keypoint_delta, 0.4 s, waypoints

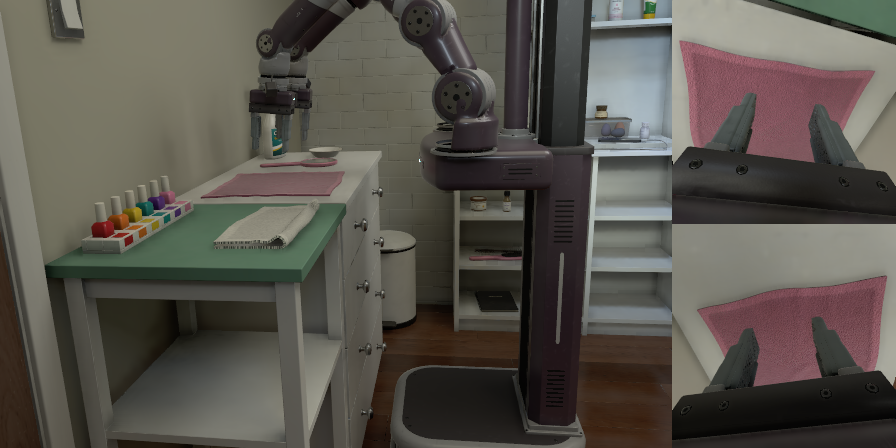R -126 175 1653, -10 99 2, 99 10 -12, 58. L -158 170 1403, -11 99 2, -99 -11 12, 59. Base. Camera 1086, -1 25 97, 100 4 0

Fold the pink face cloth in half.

R474595490524510495525494497 L478599506524510497525494498 B500500500
